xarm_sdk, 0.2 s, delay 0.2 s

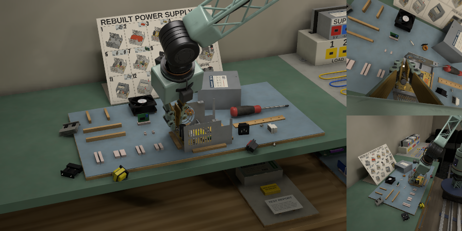R 841 620 62, 38 -27 -88, -27 -95 17, 7. Base. Camera -223 1558 816, 67 -59 -46, -67 -74 -3
arm.set_servo_cartesian([840.7, 619.5, 62.1, 168.9, -25.7, -10.8])
arm.set_gripper_position(36)
base.move(0.0, 0.0, 0.0)

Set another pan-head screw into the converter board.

arm.set_servo_cartesian([838.5, 620.4, 58.2, 168.9, -25.6, -10.8])
arm.set_gripper_position(26)
base.move(0.1, 0.1, 0.0)
